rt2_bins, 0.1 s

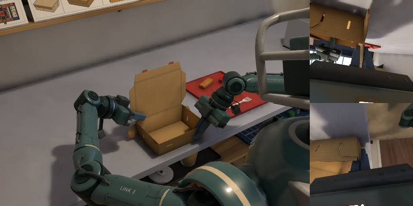R 464 -92 32, 16 53 -83, -98 3 -17, 1. L 597 33 80, -3 -85 -53, 100 -4 0, 8. Base. Camera -258 570 789, 69 -48 -55, -57 -82 0

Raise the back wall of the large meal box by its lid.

0 128 128 128 128 128 128 254 128 128 128 128 128 128 254 128 128 128
